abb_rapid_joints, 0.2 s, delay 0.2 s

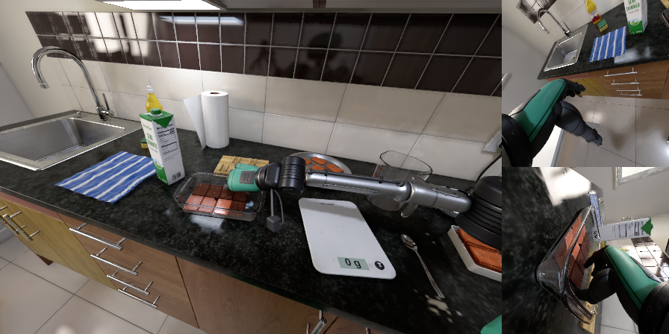R joints 84 64 -85 121 45 -39 -2, 554 -146 934, 59 -16 -79, 41 90 12, 30, tips 15 16 124, 15 78 126, 6 43 74, -9 40 66, -21 39 60. L joints -36 74 89 123 92 -97 17, 350 426 1137, 0 0 -100, -100 0 0, 96, tips 15 12 123, 21 -106 124, 4 -106 125, -13 -107 122, -28 -104 102. Torso joints 226. Base. Head -19 25. Camera 153 -29 1296, 79 -29 -55, -32 -95 5
T_ROB_R: MoveAbsJ [84.5,64.3,-85.0,120.8,44.8,-39.2,-1.6], vmax, fine, tool0;
T_ROB_R: g_MoveTo 29.8;
T_ROB_R: Set_thumb [15.0,15.7,124.0];
T_ROB_R: Set_index [15.4,77.6,125.6];
T_ROB_R: Set_middle [5.7,43.4,74.3];
T_ROB_R: Set_ring [-9.5,39.9,66.2];
T_ROB_R: Set_little [-21.2,39.3,59.7];
T_ROB_L: MoveAbsJ [-36.0,74.3,89.0,122.9,92.1,-97.4,17.4], vmax, fine, tool0;
T_ROB_L: g_MoveTo 96.0;
T_ROB_L: Set_thumb [15.0,12.0,123.1];
T_ROB_L: Set_index [21.1,-105.7,124.2];
T_ROB_L: Set_middle [4.0,-106.2,125.3];
T_ROB_L: Set_ring [-12.6,-106.9,121.5];
T_ROB_L: Set_little [-28.2,-104.4,102.2];
Set_torso [225.6];
Set_base [0.0,0.0,0.0];
Set_head [-18.6,25.3];

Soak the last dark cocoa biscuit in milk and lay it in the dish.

T_ROB_R: MoveAbsJ [95.2,63.0,-84.0,119.9,60.6,-47.8,-9.0], vmax, fine, tool0;
T_ROB_R: g_MoveTo 51.2;
T_ROB_R: Set_thumb [15.0,-0.7,124.5];
T_ROB_R: Set_index [15.3,95.0,125.6];
T_ROB_R: Set_middle [6.2,43.4,74.0];
T_ROB_R: Set_ring [-9.5,40.0,66.4];
T_ROB_R: Set_little [-21.0,39.3,59.8];
T_ROB_L: MoveAbsJ [-35.9,74.5,89.2,122.8,92.2,-97.5,17.4], vmax, fine, tool0;
Set_torso [224.4];
